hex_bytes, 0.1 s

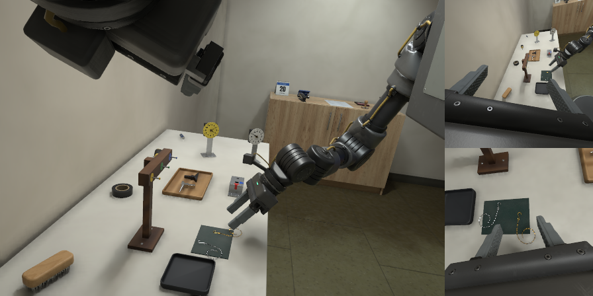R 71 429 713, -64 77 -2, -3 0 100, 64. L -77 13 275, -15 34 93, 91 42 -1, 110. Camera 1285, 3 33 94, 99 -10 0

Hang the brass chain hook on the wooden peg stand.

7A38468147FA7F97FDC7C800800800800800800000
